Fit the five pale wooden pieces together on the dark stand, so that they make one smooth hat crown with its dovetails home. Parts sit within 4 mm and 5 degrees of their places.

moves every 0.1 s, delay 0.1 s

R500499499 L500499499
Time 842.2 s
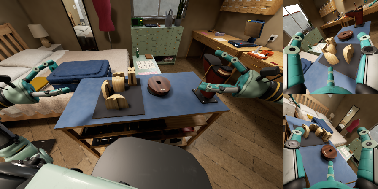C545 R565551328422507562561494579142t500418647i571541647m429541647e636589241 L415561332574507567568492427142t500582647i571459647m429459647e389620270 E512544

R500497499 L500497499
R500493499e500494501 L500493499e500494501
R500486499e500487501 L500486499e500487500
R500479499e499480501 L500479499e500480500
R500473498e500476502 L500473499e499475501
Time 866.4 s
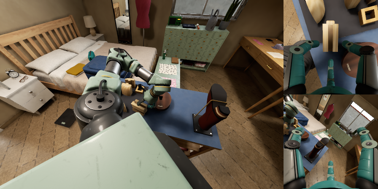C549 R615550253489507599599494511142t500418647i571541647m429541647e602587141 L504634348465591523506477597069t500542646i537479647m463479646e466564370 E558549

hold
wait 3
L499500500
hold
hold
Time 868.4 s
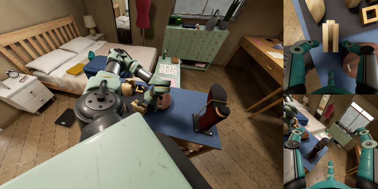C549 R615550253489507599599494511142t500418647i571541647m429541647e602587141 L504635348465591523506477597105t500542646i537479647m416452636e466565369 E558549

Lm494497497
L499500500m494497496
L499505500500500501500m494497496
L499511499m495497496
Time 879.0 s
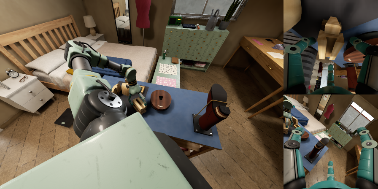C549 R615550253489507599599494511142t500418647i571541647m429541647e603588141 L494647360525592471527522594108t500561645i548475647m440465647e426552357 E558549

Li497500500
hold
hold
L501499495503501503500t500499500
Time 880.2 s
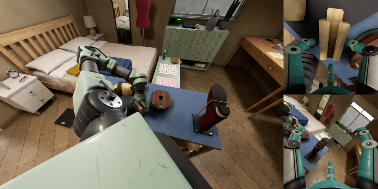C549 R615550253489507599599494511142t500418647i571541647m429541647e603588141 L499649352500600499530501596098t500552646i545474647m442467646e434558361 E558549

L511509484518504515500
L510509485516503513500
L509508486513502511500e552520510
L507507487510502509500e555504510
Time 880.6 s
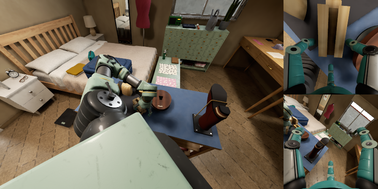C549 R615550253489507599599494511142t500418647i571541647m429541647e602587141 L502652348484597520535487593098t500552646i545474647m442467646e450571365 E558549

L506506490509502508500e556492511
L504504494508502507500e551489508
L502502496506501506500e540492504
L500501497504500504500e528496501
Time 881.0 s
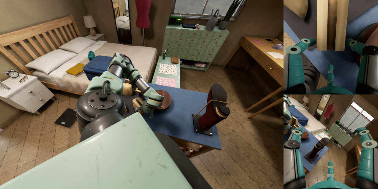C549 R615550253489507599599494511142t500418647i571541647m429541647e602587141 L504654345476592530538480590098t500552646i545474647m442467646e468571369 E558549

L499501498502500502500
hold
L499499499
hold
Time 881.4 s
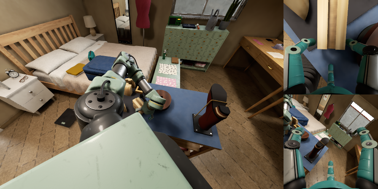C549 R615550253489507599599494511142t500418647i571541647m429541647e602587141 L504655344474591533539479590098t500552646i545474647m442467646e475570369 E558549

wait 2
Lt500490500i492504499
Lt500498503i497502502
Lt500493501i492505499
Lt500486497i492505499
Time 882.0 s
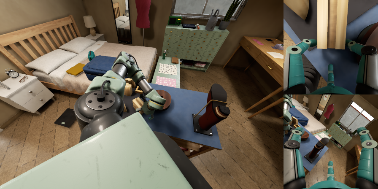C549 R615550253489507599599494511142t500418647i571541647m429541647e602587141 L504655344474591533539479590091t500547647i541476647m442467646e475570369 E558549

Lt500485497i492504499
Lt500486497i492504499
Lt500486496i493505499
Lt500486496
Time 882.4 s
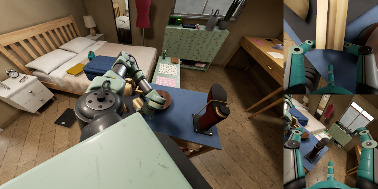C549 R615550253489507599599494511142t500418647i571541647m429541647e602587141 L505655344474591533539479590082t500537646i536477647m442467646e475570369 E558549

Lt500488496i493507498
Lt500491497i492509498
Li491510498
hold
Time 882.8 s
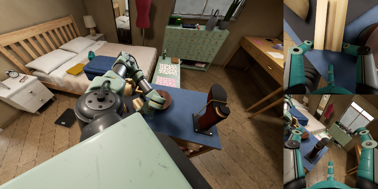C549 R615550253489507599599494511142t500418647i571541647m429541647e602587141 L504655344474591533539479590081t500533645i537475646m442467646e475570369 E558549

hold
hold
hold
L499500500
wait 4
L497497502501500500500
L496493504
L494488507501500501500
L493485510501500501500
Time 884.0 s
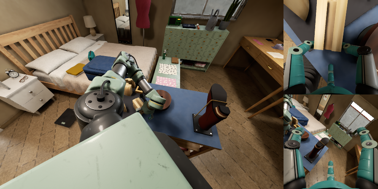C549 R615550253489507599599494511142t500418647i571541647m429541647e602587141 L504654345473590533539479589081t500533645i537475646m442467646e475569369 E558549

L491484512502500501500
L490484513502500501500
L490485514502500501500
L489486515502500502500
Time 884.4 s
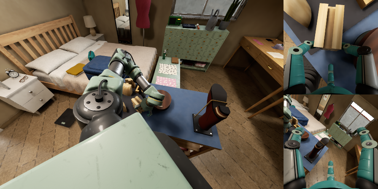C549 R615550253489507599599494511142t500418647i571541647m429541647e602587141 L501649349472590534540478589080t500533645i537475646m442467646e470565370 E558549

L489488515502500502500
L488489516503500502500
L489491516
L489492516502500501500
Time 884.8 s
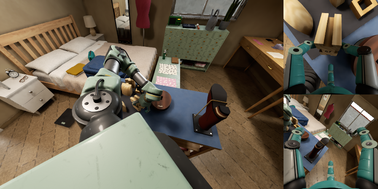C549 R615550253489507599599494511142t500418647i571541647m429541647e602587141 L498645354470588536540477589080t500533645i537475646m442467646e464562370 E558549

L490494514502500501500
L492496511
L494497508
L496497505501500500500
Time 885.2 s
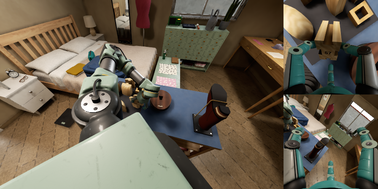C549 R615550253489507599599494511142t500418647i571541647m429541647e603587141 L495643360469587538540476588080t500533645i537475646m442467646e459560369 E558549

L497498503
hold
hold
hold
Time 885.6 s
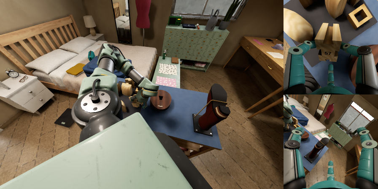C549 R615550253489507599599494511142t500418647i571541647m429541647e602587141 L493643361469587539540475588080t500533645i537475646m442467646e457559369 E558549

hold
L500500498502500501500e516493503
L500500498505500503500e528487506
L500501499508500505500e542487506
L499501500509500507500e546488505
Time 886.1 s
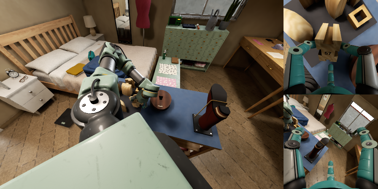C549 R615550253489507599599494511142t500418647i571541647m429541647e603587141 L494643361468586541541474587080t500533645i537475646m442467646e461557370 E558549

L498501500510500508500e550493502
L498501500510500508500e550495500
L498501500509500506500
L499500500507500504500
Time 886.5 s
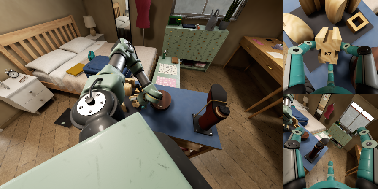C549 R615550253489507599599494511142t500418647i571541647m429541647e602587141 L493643362461577550544468584080t500533645i537475646m442467646e477554371 E558549

hold
hold
hold
L499499499
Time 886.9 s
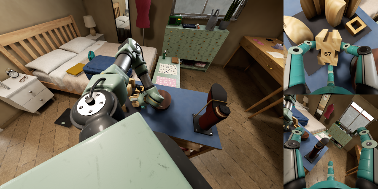C549 R615550253489507599599494511142t500418647i571541647m429541647e602587141 L493643362458573555545464582080t500533645i537475646m442467646e483554370 E558549

hold
hold
Lm507504501
Lm508505501
Lm508504501
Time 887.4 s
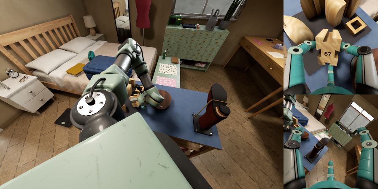C549 R615550253489507599599494511142t500418647i571541647m429541647e602587141 L493643362458573555545464582078t500533645i537475646m445468647e484554370 E558549

Lm505503500
Lm504502499
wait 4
Lm504502500
hold
Lm504503500
Li494507499m506504501
hold
hold
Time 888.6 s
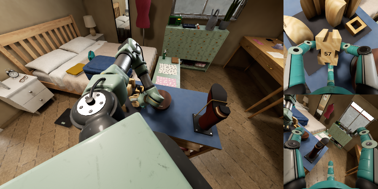C549 R615550253489507599599494511142t500418647i571541647m429541647e602587141 L493643362458573555545464582071t500533645i537475646m454474647e484554370 E558549

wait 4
L499488500m504502499
L499475500500500501500m505503499e496479501
L502459502496502501500e484465501
L507450506491506500500m507504499e467463499
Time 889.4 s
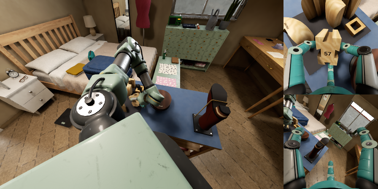C549 R615550253489507599599494511142t500418647i571541647m429541647e602587141 L493640362458573554545465582072t500533644i538474647m454473647e482552370 E558549

L514453513482513499500m509505499e441473498
L520463519475520498500m510506499e431492495
L523473524471525497500e433508493
L524478526470527495500e450512491
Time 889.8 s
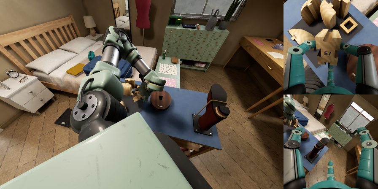C549 R615550253489507599599494511142t500418647i571541647m429541647e602587141 L497626366465583544555480581071t500533644i538475647m455474646e464543370 E558549

L525480526471529493500e464506492
L525482525473529491500
L522482521478526490500
L518486517483522491500
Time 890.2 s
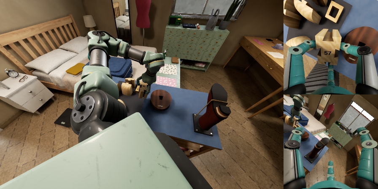C549 R615550253489507599599494511142t500418647i571541647m429541647e603587141 L507619374483597520579502561070t500533644i539475647m456475646e449545367 E558549

L512489512488516493500
L507493507493510495500
L504495503496505497500
hold
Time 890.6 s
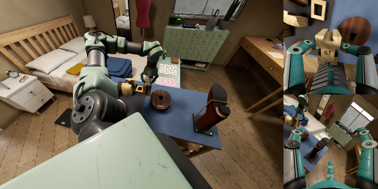C549 R615550253489507599599494511142t500418647i571541647m429541647e603587141 L513616379495600504591503542070t500533644i539475647m457475646e447545366 E558549

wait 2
L499498499
hold
L505499498
L515500496
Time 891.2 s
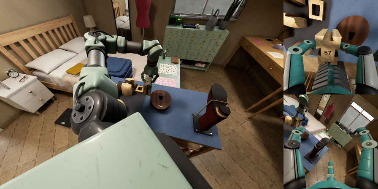C549 R615550253489507599599494511142t500418647i571541647m429541647e603587141 L513615379496600503592503540070t500533644i539475647m457475646e447545366 E558549

L530502494501501500500
L544503492
L553505491
L556505490501501499500
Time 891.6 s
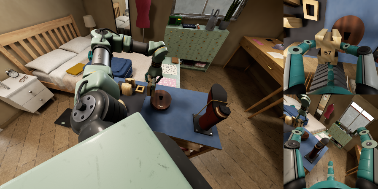C549 R615550253489507599599494511142t500418647i571541647m429541647e603587141 L523617378496600504592503540070t500533644i539475647m457475646e457543368 E558549

L547507491
L533509493
L518512496
L507512498
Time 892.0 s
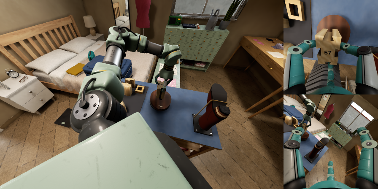C549 R615550253489507599599494511142t500418647i571541647m429541647e602587141 L539620375496600504592502539070t500533644i539475647m457475646e473542370 E558549

L501508499
L499504499
hold
hold
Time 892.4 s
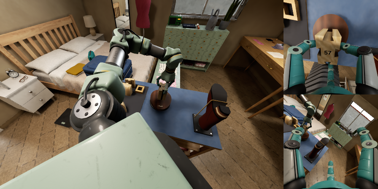C549 R615550253489507599599494511142t500418647i571541647m429541647e602587141 L542624375496600504592502539070t500533644i539475647m457475646e476544370 E558549

hold
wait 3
L499499499
L499501499
L499503499
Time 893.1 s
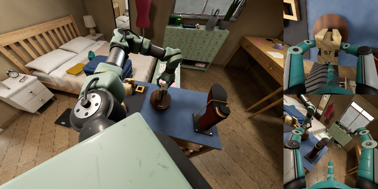C549 R615550253489507599599494511142t500418647i571541647m429541647e602587141 L542624375497600504592501539070t500533644i539475647m457475646e476544370 E558549

L499504499
L499504499
L499503499
L499503499
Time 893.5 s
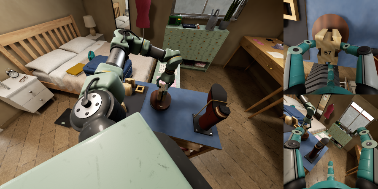C549 R615550253489507599599494511142t500418647i571541647m429541647e602587141 L542626375496600504592502539070t500533644i539475647m457475646e476545370 E558549

L500503499
L500504499
L499504499
L499504499
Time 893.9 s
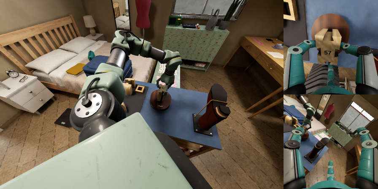C549 R615550253489507599599494511142t500418647i571541647m429541647e602587141 L542628375497600504592501539070t500533644i539475647m457475646e477546370 E558549

L499504499
L499503499
L499502499
hold
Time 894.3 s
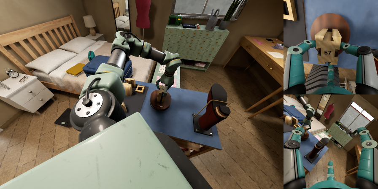C549 R615550253489507599599494511142t500418647i571541647m429541647e602587141 L542630375496600504592502539070t500533644i539475647m457475646e477547370 E558549

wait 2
L499500499t500496499i496503499m499500500
Lt500499500i499500500m500500501
Lt500502500i501499500m499499500
Lt500503500i502499500m498499500
Lt500504500i503499500m497498500
L499499500t500513501i507497500m493496500
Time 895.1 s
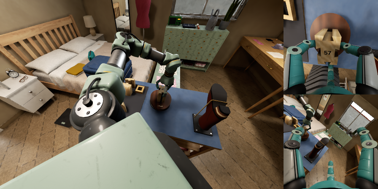C549 R615550253489507599599494511142t500418647i571541647m429541647e602587141 L542631375497600504592501539074t500535645i541474647m455474646e477547370 E558549

Lt500523502i514494500m488493500
Li510496500m491495500
Lt500513501i505499500m496498500
Lt500505500m502501500
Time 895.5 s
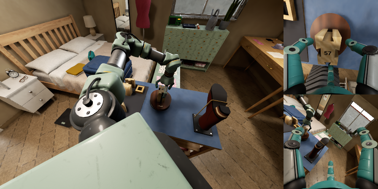C549 R615550253489507599599494511142t500418647i571541647m429541647e602587141 L542631375496600504592502539103t500555647i552469647m445469647e477547370 E558549

Lm503502500
L499497499
L499492499m502501500
L499482499
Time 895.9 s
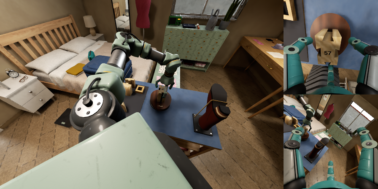C549 R615550253489507599599494511142t500418647i571541647m429541647e602587141 L542631375496600504592502539105t500560647i552470647m447470647e477547370 E558549

L500475499
L500472499
L499478499
L499487499
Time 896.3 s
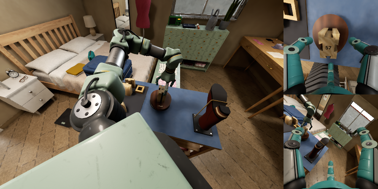C549 R615550253489507599599494511142t500418647i571541647m429541647e602587141 L542623375497600505592501539104t500560647i552470647m448470647e476544370 E558549

hold
hold
hold
L489498498503490498500t500496500i496502500m504502500
L477497496507479495500
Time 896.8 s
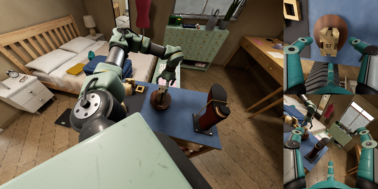C549 R615550253489507599599494511142t500418647i571541647m429541647e602587141 L542621375496600504592502539104t500560647i552470647m448470647e476543370 E558549

L460497494511464490500t500496500i496502500m504502500e451506497
L449497492513454485500i497502500m503502500e438510493
L442498491512447481500t500498500m502501500
L439498491510443480500t500499500i495503500m505503500
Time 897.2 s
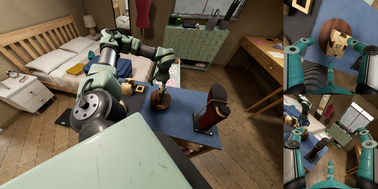C549 R615549253489507599599494511142t500418647i571541647m429541647e602587141 L530620374503599516571487569095t500556647i548472647m452472647e460544369 E558549

L438500493506442480500t500489499i483510498m517510498
L438501495502441482500t500498500i496502500m504502500
L438503498498441484500t500501500i504497500m496497500
L438504499496441486500
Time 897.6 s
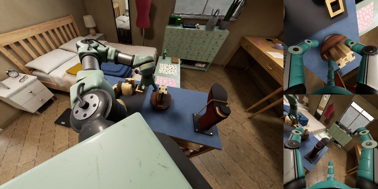C549 R615549253489507599599494511142t500418647i571541647m429541647e603587141 L509620372511595530505470595074t500549646i537479646m463479646e434553361 E558549

L437506497493441487500t500503500
L437506493491441488500i503499500m497499500
L436508487488441489500e454522454
L436508482486441490500e457527449
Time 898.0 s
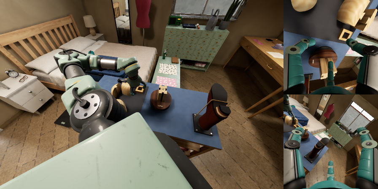C549 R615549253489507599599494511142t500418647i571541647m429541647e603587141 L487622371505596528436481574091t500554646i546473647m454473646e414560348 E558549

L437509476484441492500
L439511473483443494500
L447514475485450497500
L457517479487460498500e483517463
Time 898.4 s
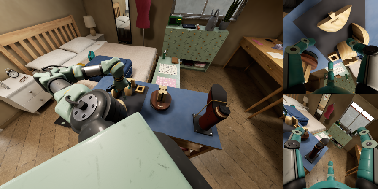C549 R615550253489507599599494511142t500418647i571541647m429541647e603588141 L465627364501599512401499514092t500554646i547473647m453473647e400569329 E558549

L473519487492475500500e492516477
L487519493
L497514498
L499509499
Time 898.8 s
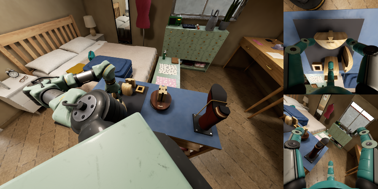C549 R615550253489507599599494511142t500418647i571541647m429541647e603588142 L453634358500600500403500477092t500554646i547473647m453473647e395575319 E558549

L500504499500500500500
L499501499
hold
hold
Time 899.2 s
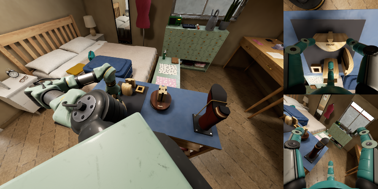C549 R615550253489507599599494511142t500418647i571541647m429541647e603588142 L453637358500600500403500476092t500554646i547473647m453473647e395576318 E558549

hold
L500504500
L500509500500499500500
L500517500e501504501
L500522500e501502502
